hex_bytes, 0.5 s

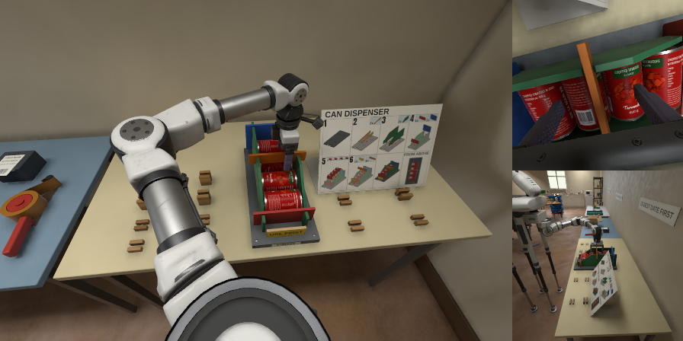R 91 485 506, 1 100 -1, 10 -1 -100, 99. Base. Head -5 48. Camera 650, 0 74 67, 100 0 0

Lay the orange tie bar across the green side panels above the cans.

81A81468C800800800011800800800800800
